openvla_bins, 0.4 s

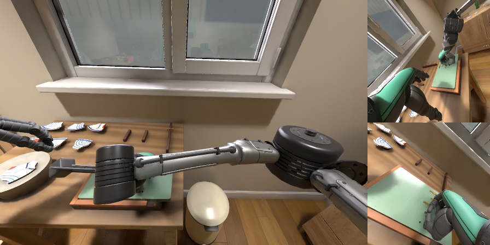R -122 174 374, -8 83 55, 2 -55 84, 0, tips 18 37 106, 19 54 108, 6 45 63, -10 43 56, -22 42 51. L -343 79 263, 18 73 67, -77 52 -36, 93, tips 15 8 124, 21 -101 126, 4 -101 126, -13 -102 122, -28 -102 104. Base. Camera 389, 3 -83 -56

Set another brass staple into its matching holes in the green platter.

128 128 128 128 128 128 18 128 123 129 127 135 128 128 127 131 128 127 130 129 126 130 128 128 128 128 128 128 247 128 128 128 128 128 128 128 128 128 128 128 128 128 128 128 128 128 128
